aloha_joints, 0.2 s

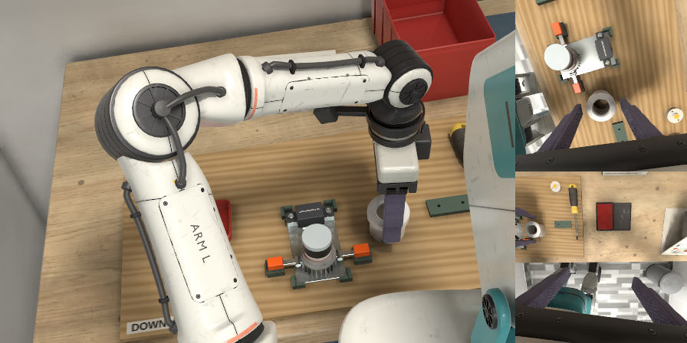R joints 135 40 -84 100 -47 115 -109, 326 -180 263, 0 0 -100, 0 -100 0, 128. L joints 137 22 -124 106 130 -71 155, 401 91 64, 0 0 -100, 100 3 0, 78. Torso joints 280. Camera -187 160 871, 63 12 -77, 5 -99 -11
[2.389, 0.377, -2.164, 1.844, 2.276, -1.232, 2.706, 0.61, 2.351, 0.706, -1.473, 1.738, -0.822, 2.010, -1.901, 1.00, 0.280]

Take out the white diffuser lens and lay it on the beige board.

[2.449, 0.404, -2.141, 1.821, 2.329, -1.309, 2.673, 0.47, 2.351, 0.706, -1.473, 1.740, -0.822, 2.010, -1.901, 1.00, 0.280]
